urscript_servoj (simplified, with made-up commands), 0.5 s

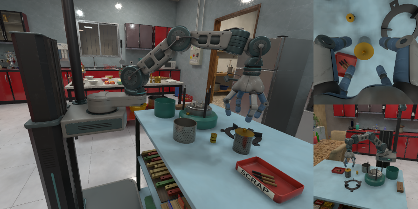R joints 11 26 44 59 1 78 -9, 616 -331 164, -1 0 -100, 88 -48 -1, 90, tips 0 -55 157, 54 0 158, 0 54 158, -54 0 158. Torso joints 579. Base. Camera 72 -758 374, 33 90 -29, 94 -34 2
servoj([0.1972, 0.4482, 0.7664, 1.0282, 0.0108, 1.3535, -0.1555])
rq_move(112)
set_thumb([0.000, -0.055, 0.157])
set_index([0.054, 0.000, 0.158])
set_middle([0.000, 0.054, 0.158])
set_ring([-0.054, 0.000, 0.158])
set_torso([0.579])
set_base([0.000, 0.000, 0.0000])

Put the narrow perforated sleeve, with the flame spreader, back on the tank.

servoj([0.2425, 0.4356, 0.8381, 0.9772, -0.0161, 1.3254, -0.1522])
rq_move(108)
set_thumb([0.000, -0.056, 0.157])
set_index([0.056, 0.000, 0.157])
set_middle([0.000, 0.056, 0.157])
set_ring([-0.056, 0.000, 0.158])
set_base([0.000, 0.000, -0.0003])
